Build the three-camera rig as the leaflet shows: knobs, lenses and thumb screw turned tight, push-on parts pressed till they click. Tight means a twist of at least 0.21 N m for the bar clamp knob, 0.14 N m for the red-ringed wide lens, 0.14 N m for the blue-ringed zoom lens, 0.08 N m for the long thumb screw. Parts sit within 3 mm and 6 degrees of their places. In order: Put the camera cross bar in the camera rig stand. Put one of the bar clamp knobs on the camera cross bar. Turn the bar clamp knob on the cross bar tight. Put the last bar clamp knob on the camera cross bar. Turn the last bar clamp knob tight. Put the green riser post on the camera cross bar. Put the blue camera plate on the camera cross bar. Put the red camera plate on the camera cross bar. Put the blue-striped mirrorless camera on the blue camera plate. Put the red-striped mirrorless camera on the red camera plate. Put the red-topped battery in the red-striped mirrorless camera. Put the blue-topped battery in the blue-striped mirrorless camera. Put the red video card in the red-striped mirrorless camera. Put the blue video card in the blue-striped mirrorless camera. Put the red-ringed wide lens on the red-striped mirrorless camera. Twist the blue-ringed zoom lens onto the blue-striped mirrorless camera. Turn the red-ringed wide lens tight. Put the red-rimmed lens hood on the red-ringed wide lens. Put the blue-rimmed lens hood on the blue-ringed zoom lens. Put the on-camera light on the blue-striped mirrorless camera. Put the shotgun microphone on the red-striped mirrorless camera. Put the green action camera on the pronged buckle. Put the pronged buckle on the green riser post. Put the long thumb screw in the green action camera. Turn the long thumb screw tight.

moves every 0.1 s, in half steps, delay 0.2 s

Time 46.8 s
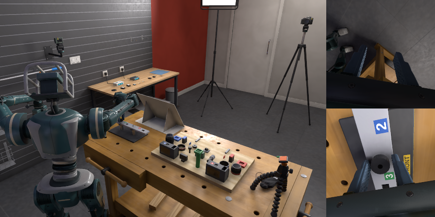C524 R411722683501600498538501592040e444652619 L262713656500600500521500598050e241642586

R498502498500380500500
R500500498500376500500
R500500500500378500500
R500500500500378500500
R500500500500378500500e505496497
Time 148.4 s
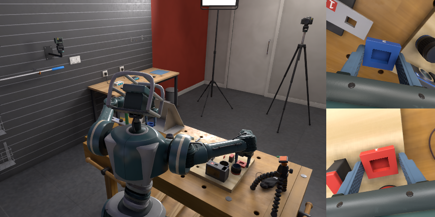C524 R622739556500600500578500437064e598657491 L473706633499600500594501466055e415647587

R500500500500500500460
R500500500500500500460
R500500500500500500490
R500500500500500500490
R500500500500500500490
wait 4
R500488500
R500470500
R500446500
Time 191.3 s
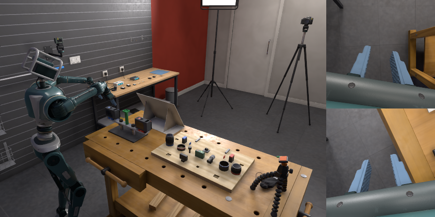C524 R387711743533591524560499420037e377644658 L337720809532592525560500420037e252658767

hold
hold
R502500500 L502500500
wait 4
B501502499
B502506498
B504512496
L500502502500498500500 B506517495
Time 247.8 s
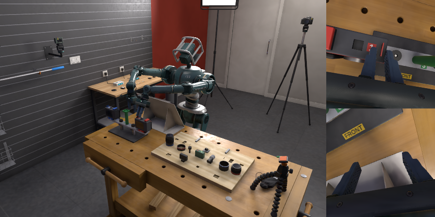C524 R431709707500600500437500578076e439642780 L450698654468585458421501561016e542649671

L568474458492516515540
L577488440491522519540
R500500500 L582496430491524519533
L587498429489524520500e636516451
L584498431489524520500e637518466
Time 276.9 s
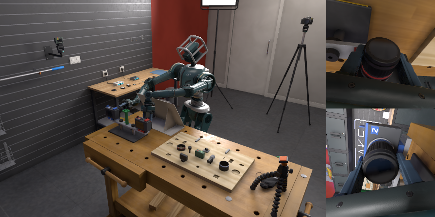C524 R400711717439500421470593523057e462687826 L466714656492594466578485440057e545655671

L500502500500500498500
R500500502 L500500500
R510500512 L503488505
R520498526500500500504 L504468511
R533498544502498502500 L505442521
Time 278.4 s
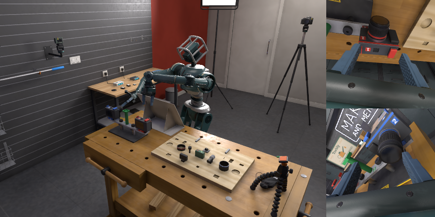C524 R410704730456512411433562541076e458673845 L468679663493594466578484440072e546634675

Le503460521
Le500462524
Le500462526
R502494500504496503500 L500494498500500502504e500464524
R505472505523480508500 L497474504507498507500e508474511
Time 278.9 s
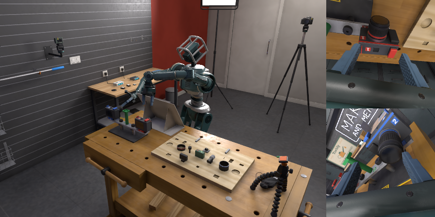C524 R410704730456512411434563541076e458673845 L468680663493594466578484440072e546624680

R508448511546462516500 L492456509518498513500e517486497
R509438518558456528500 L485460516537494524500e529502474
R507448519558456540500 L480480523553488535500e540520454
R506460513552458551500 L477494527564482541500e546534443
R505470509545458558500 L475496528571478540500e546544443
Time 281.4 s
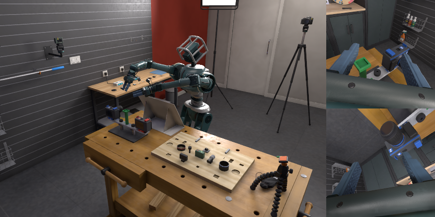C524 R410675741458583464548487413076e459637830 L437667687406525476478509597076e554632671

R500500500504496503500 L500500500507486495500
L500500500
hold
hold
hold
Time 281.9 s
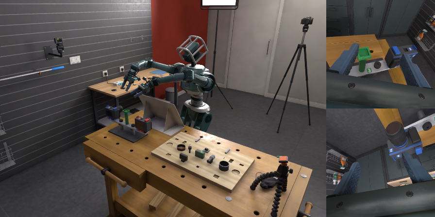C524 R410674741454583469558501418076e460635829 L436668689417538459456499590076e546627679

B499503505
B498508513
B496515524
L503500494500500500500 B493522533
B491527543
B490530548
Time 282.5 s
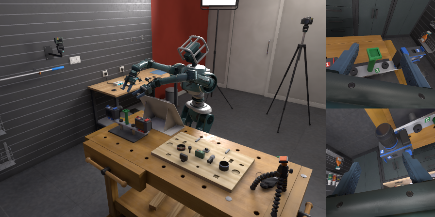C524 R415675731456583466561500421076e460635823 L444668680419537455452499587076e551627676

B489533553
B488536556
B488536557
B488535556
B489532552
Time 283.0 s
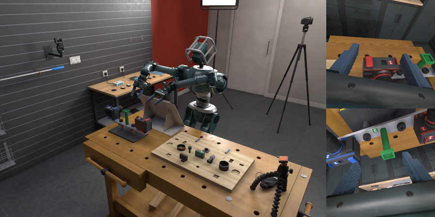C524 R443675691463583459575501434076e469635792 L480668646428538441436499577076e585627663

B491528546
B493524539
B494520532
B496513522
B498506510
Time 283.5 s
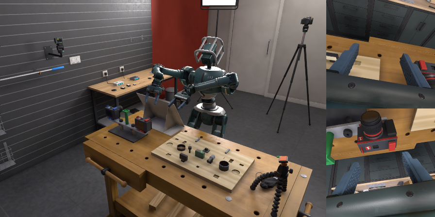C524 R474674660470583453585501447076e484635762 L518668622439537430424499565076e621627656

hold
hold
hold
hold
hold
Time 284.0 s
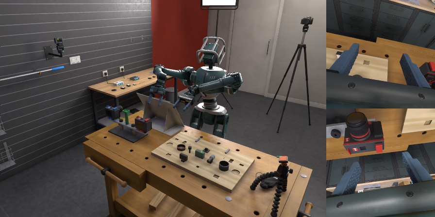C524 R479675656472583452586501450076e488635756 L524668619441538428422499563076e629627656

hold
L502518498
L507540495
L514574488
L519596485
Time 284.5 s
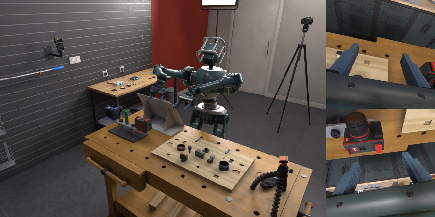C524 R479674656472583452587501450076e487635756 L525671619441538428422499563076e628627656

L521610485
L523612485
L523614485
L521610485e498564489
L521612485e495564493
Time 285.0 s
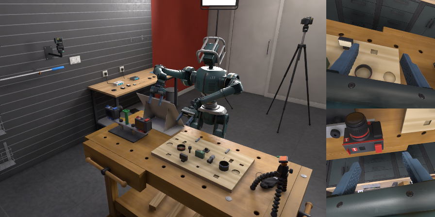C524 R479674656472583452587501450076e488635756 L530696615441538428422499563076e629641651

L519608485
L518602489
L513590492
L507560495
L502534498
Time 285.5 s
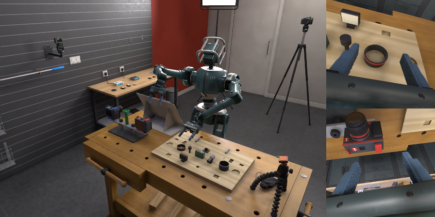C524 R479674656472583452587501450076e488635756 L535724612441538428422499563076e629659649

L500514500
hold
hold
hold
L493502493498498500500
L485508481
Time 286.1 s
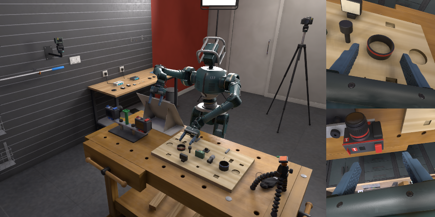C524 R479674656472583452587501450076e488635756 L536731611441538428422499563076e628666650

L473516469
L466520460
L470520463
L478514474
L490506488
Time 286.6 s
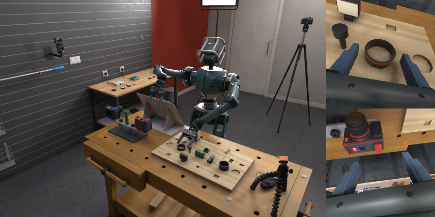C524 R479674656472583452587501450076e488635756 L531734605442537427422500562076e623669652

L497500495
hold
L500500500500500500460
L500500500500500500460
L500500500500500500460
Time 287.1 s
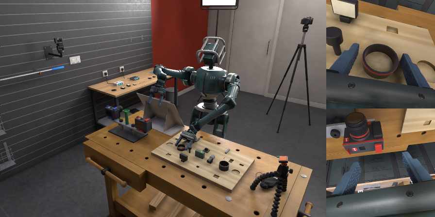C524 R479674656472583452587501450076e488635756 L528736602442537427422500562073e619672653

L500500500500500500460
L500500500500500500490
L500500500500500500490
L500500500500500500490
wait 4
L500486500e500482498
L500468500498502500500e507474493
L503448509485510495500e522474487
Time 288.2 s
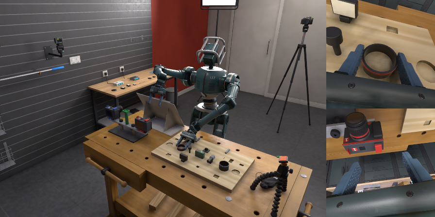C524 R479674656472583452587501450076e488635756 L528736602442537427422500562059e619672653

L505440517467520493500e541486484
L507440530443536489500
L511448542423550487500e555510485
L512456553411556486500e563524488
L513460559409558485500e566528491
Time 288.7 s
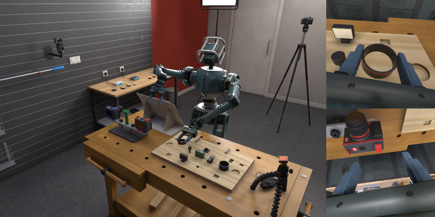C524 R479674656472583452587501450076e488635756 L529723605434525429432520571059e626667650

L514462561408558483500e560512492
L516466563408558483500e542486493
L516468563408560483500e532472493
L516470563410558483500e531470495
L518480552423548485500e531480497
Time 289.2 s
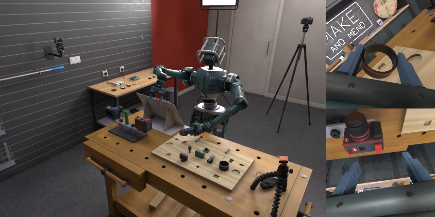C524 R479675656472583452587501450076e488635756 L532713620407493465474581553059e641669648

L514484539441538488500e523488498
L509494522467522493500e516496499
Le506498501
L500500502498502500500
hold
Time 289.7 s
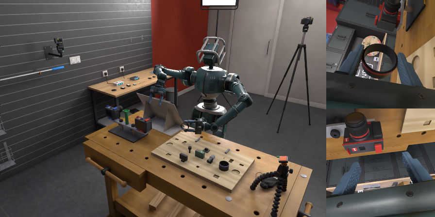C524 R479675656472583452587501450076e488635756 L536708632400497507497600503059e647664647

hold
hold
B503502507
B508507519
B515513533
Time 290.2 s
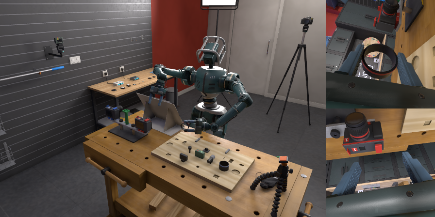C524 R479675656472583452587501450076e487634755 L536708632400497507497600502059e648664647

B521519545
B525524556
B529528566
B531530573
B533532578
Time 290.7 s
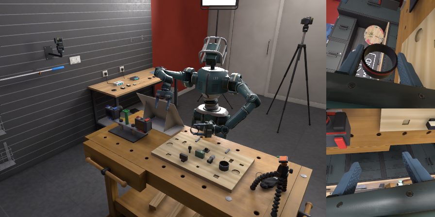C524 R499675625479583449593500463076e494634721 L559708610400497492497600501059e670664641

B534533579
B533533578
B532531575
B529528569
B526525561
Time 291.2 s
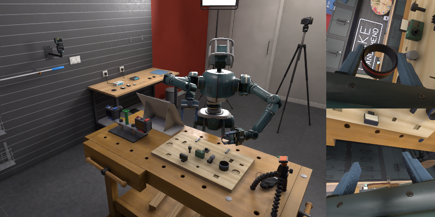C524 R543675582493583445599501488076e511634677 L604708582405497468497600501059e701664639

B522521551
B517515537
B511509525
B504504511
hold
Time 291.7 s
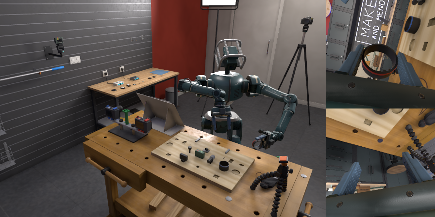C524 R587675555504583445600501508076e535634642 L646708568414497449496600500059e729664644

hold
hold
hold
hold
hold
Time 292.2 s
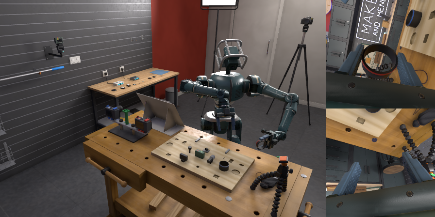C524 R590674554505583445599501510076e538634639 L650707568415497447497600500059e731664645

R500518500
R500542500
R498576500
R498598500
R498612502
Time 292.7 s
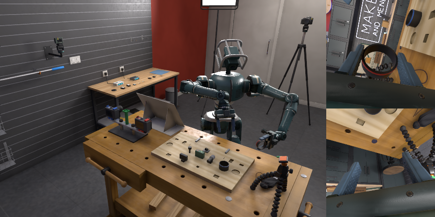C524 R590678553505583445599501511076e537636639 L650708567415497447497600500059e731664645

R498614502
R498606502
R498594500
R500566500
R500542500
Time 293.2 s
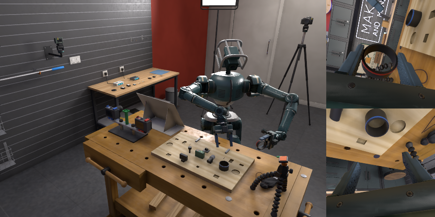C524 R590706554505583445599501511076e536648637 L650708567415497447497600500059e731664645

R500516500
hold
hold
R500516500
R502534498
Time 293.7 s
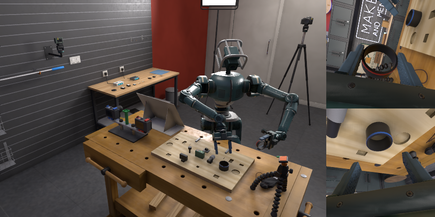C524 R590716554505583445599501511076e537652636 L650708567415497447497600500059e731664645

R504556490
R503564480
R504566474
R503556470
R502534478
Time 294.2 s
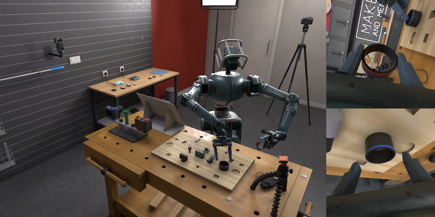C524 R590728551505583445599501511076e539658635 L650708567415497447497600500059e731664645

R502518488
R501506496
hold
hold
R500500500500500500460
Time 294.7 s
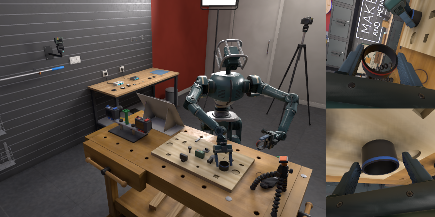C524 R591734547505583445599501511076e545663633 L650708567415497447497600500059e731664645

R500500500500500500460
R500500500500500500460
R500500500500500500460
R500500500500500500490
R500500500500500500490
R500500500500500500490
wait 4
R500486500
R500470500
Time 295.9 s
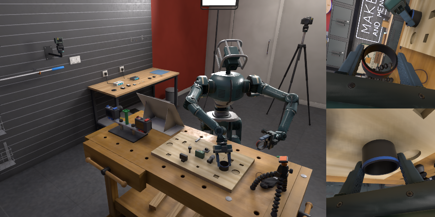C524 R591734547505583445599501511059e545663633 L650708567415497447497600500059e731664645

R500446498e491464503
R500432500
R500420500
R500418500
R500418500
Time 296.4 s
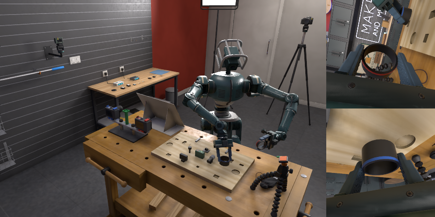C524 R591723547505583445599501511059e543657633 L650708567415497447497600500059e731664645

R500420500
R500418500
R500420500
R500416500
R500418500
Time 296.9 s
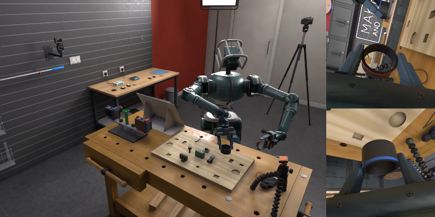C524 R591701547505583445599501511059e541648634 L650708567415497447497600500059e731664645

R500418500
R500422500500502498500
R494434501502508490500
R487450504506518479500
R476474508510532461500
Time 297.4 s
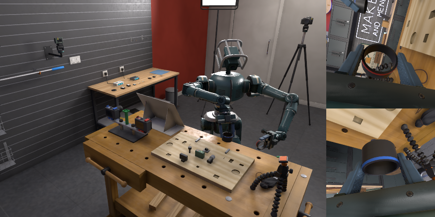C524 R591680547506583445600499510059e542639636 L650708567415497447497600500059e731664645

R470488511515542448500
R464498512518550440500
R463498514520552438500
R463498514522552437500e453516525
R464498512524552437500
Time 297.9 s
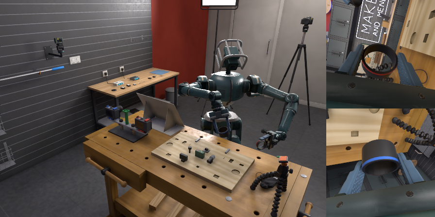C524 R584675549522584450588461474059e534640639 L650708567415497447497600500059e731664645

R464498512526552439500
R464498512528552440500
R464498512530552438500
R464496512530552438500
R462496512532550440500
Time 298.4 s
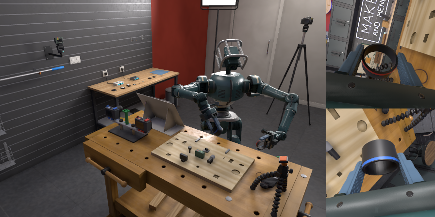C524 R574675553545576453535437430059e523645646 L650708567415497447497600500059e731664645

R462496512534548439500
R462496512534548439500
R462496512536546439500
R464496512536544439500
R462496512536544439500
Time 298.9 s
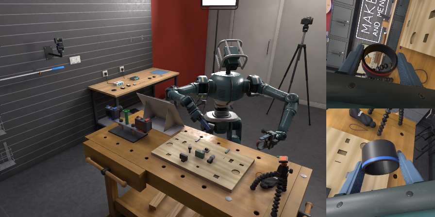C524 R564674556562561450468461413059e513651654 L650708567415497447497600500059e731664645

R462496512539542437500e473512538
R462496512539540435500
R462498512541538438500
R460498512541538436500
R462494512541536436500
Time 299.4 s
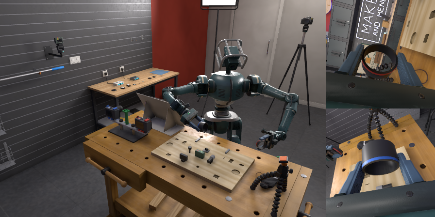C524 R554673559571542443431520430059e506656663 L650708567415497447497600500059e731664645

R462496512541534436500
R460494512541532436500
R458494509539532433500
R460496510537528437500
R466498509531522444500
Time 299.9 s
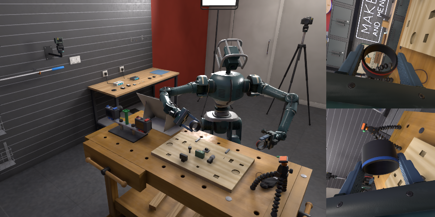C524 R544671562570524433445578470059e501659672 L650708567415497447497600500059e731664645

R479498507520514463500
R489498502511508482500
hold
R500500500
R500500500500500500500
